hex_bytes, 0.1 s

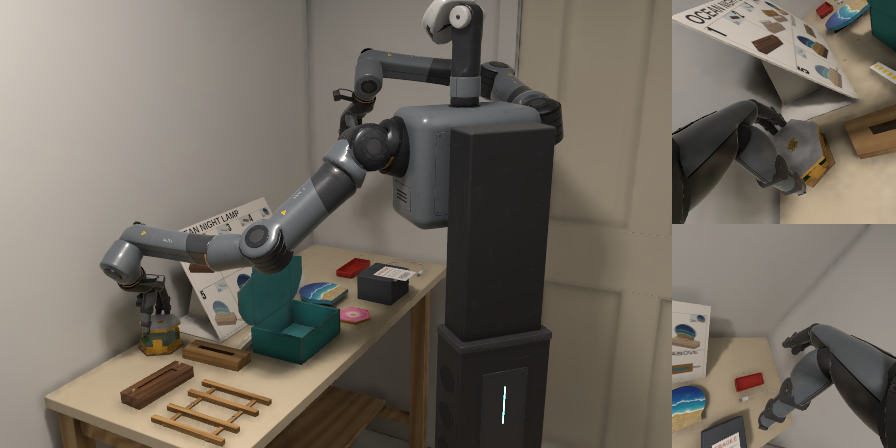R 37 330 1859, 0 100 0, -29 0 96, 96, tips 17 -13 122, 29 106 123, 6 107 125, -13 40 67. L -457 684 1479, -2 100 3, -14 3 -99, 83, tips 16 3 124, 28 -97 125, 6 -95 125, -14 -43 56. Base. Camera 762, -1 29 96, 100 2 0

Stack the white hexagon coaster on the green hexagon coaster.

8008008008008008000008008008008008008008008008008008008007FB7FC8098008008004A7800800800800800800800800800800800800800800800
